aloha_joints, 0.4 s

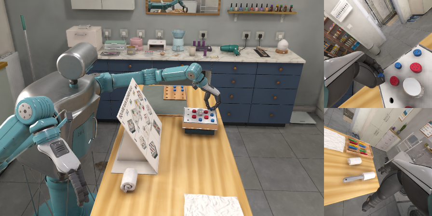R joints 145 84 -82 95 -106 105 -148, 465 -553 1072, 0 0 -100, 87 -50 0, 96, tips 15 -12 123, 21 106 124, 4 106 125. L joints 107 38 -69 62 57 -78 37, 743 343 925, 0 0 -100, -96 -26 0, 9, tips 15 -34 124, 24 -58 125, 7 -59 125. Torso joints 135. Base. Camera 836 -1047 1588, -23 87 -44, 97 26 1
[1.864, 0.665, -1.199, 1.087, 1.002, -1.361, 0.637, 0.10, 0.015, -0.034, 0.124, 0.024, -0.058, 0.125, 0.007, -0.059, 0.125, 2.524, 1.472, -1.426, 1.663, -1.856, 1.831, -2.587, 1.00, 0.015, -0.012, 0.123, 0.021, 0.106, 0.124, 0.004, 0.106, 0.125, 0.135, 0.000, 0.000, 0.000]

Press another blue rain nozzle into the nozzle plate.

[1.826, 0.678, -1.195, 1.091, 1.011, -1.321, 0.602, 0.00, 0.017, -0.058, 0.115, 0.022, -0.046, 0.121, 0.005, -0.047, 0.120, 2.523, 1.466, -1.428, 1.660, -1.856, 1.831, -2.585, 1.00, 0.015, -0.012, 0.123, 0.021, 0.106, 0.124, 0.004, 0.106, 0.125, 0.135, 0.000, 0.000, 0.000]
